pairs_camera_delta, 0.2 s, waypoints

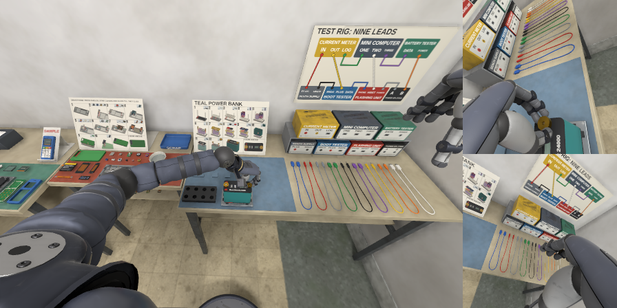R 316 -33 285, 0 70 71, 34 -67 66, 96, tips 15 -12 123, 21 106 124, 4 106 125, -13 107 122, -28 104 102. L 77 128 741, 0 70 71, -92 27 -27, 14, tips 16 -31 124, 24 -61 125, 6 -60 125, -10 -43 56, -22 -42 51. Base. Camera 740, 0 -70 -71

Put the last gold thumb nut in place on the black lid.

R: position x=+1 y=+0 z=+0 | L: position x=+0 y=+1 z=+0 rotation rx=+0.0 ry=+14.4 rz=+14.6 grip=-14 thumb thumb_x=-1 thumb_y=-13 thumb_z=-4 index index_x=-1 index_y=+5 index_z=-2 middle middle_x=+0 middle_y=+7 middle_z=-2 ring ring_x=+0 ring_y=+1 ring_z=+0 little little_x=+0 little_y=+0 little_z=+0 | base forward=+0 left=+0 turn_left=+0.0
